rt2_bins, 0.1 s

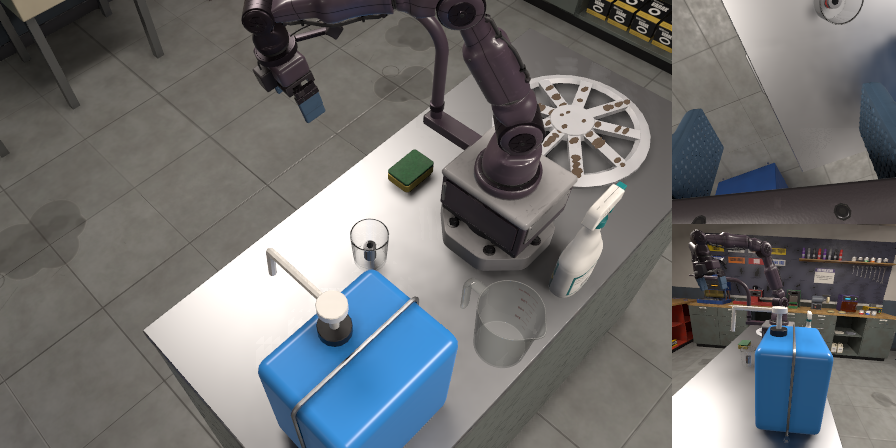R 273 -281 1295, -17 14 -97, 19 98 11, 94. Camera 767 400 2084, -36 -45 -82, -72 69 -6

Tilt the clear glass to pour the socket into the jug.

0 128 132 116 134 138 120 0
